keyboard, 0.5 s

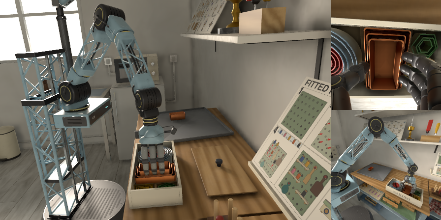R -77 519 911, 1 100 -5, 5 -5 -100, 68, tips 0 -49 176, 30 43 178, 0 43 178, -30 43 178. Camera 604, -2 30 95, 100 6 0

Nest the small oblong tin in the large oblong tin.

> r27 z10 thumb 0 -5 0 index 0 6 0 middle 0 8 0 ring 0 6 0
